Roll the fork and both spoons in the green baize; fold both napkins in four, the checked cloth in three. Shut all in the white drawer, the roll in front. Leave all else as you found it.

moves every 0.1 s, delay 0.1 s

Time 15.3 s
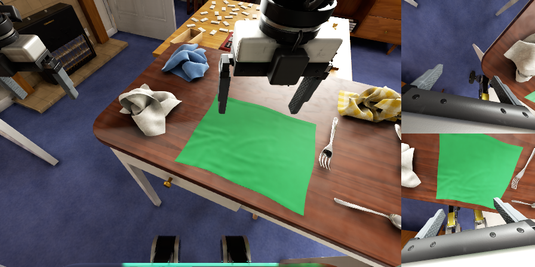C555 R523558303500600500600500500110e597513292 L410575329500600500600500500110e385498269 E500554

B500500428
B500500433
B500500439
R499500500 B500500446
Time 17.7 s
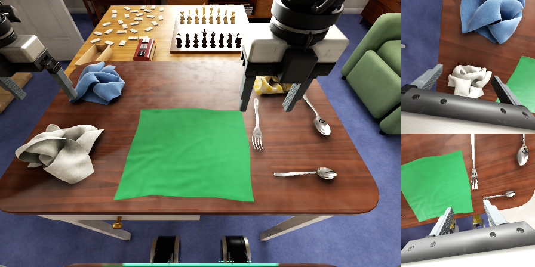C555 R531562308500600500600500500040e601516292 L410575329500600500600500500110e383498266 E500554

R535513522
R536514522
R537515522
R537514523
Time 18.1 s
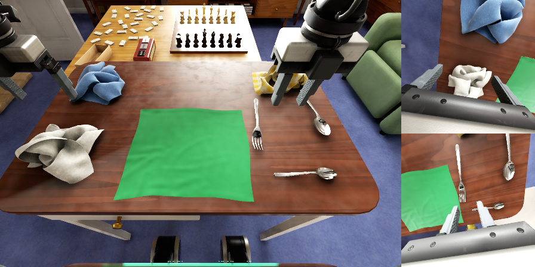C555 R546568318500600500600500500040e610522284 L410575329500600500600500500110e383498266 E500554

R536514523
R536514523e511505487
R536514523e509504489
R536514522e506504492
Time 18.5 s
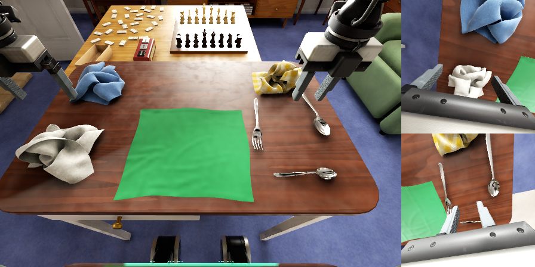C555 R560573327500600500600500500040e614525279 L410576329500600500600500500110e383498266 E500554

R536515522
R534516522
R531519520
R523523517
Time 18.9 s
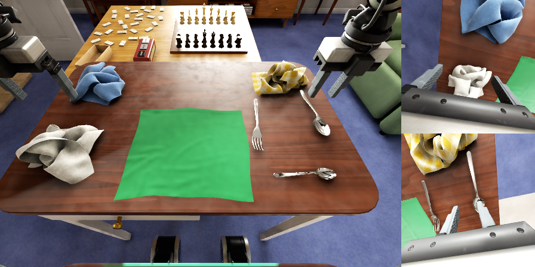C555 R575580336499600500600501500040e616527277 L410576329500600500600500500110e383498266 E500554

R516525513
R509521508
R505515504
R502507502
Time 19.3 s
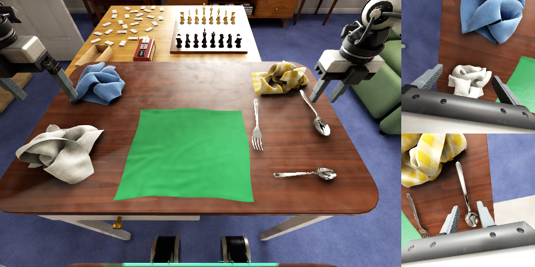C555 R582590341500600500600500500040e615531277 L410576329500600500600500500110e383498266 E500554

hold
hold
R499503500
R499507500
R498512499
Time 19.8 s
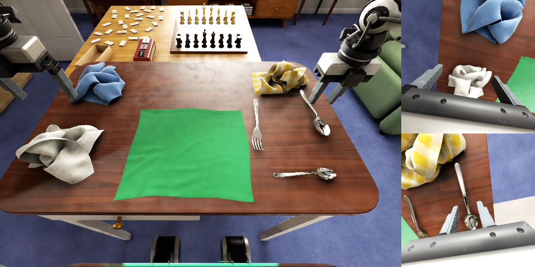C554 R582591341500600500600500500040e615531277 L410576329500600500600500500110e383498266 E500554

R498515499
R498516499
R499515500
R499511500
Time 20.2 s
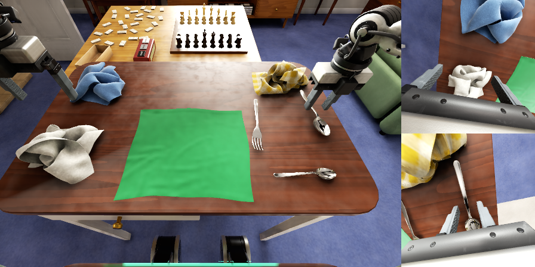C555 R581598341500600500600500500040e615534278 L410576329500600500600500500110e383498266 E500554

R499508499
R500506500
R500505500
R500504500
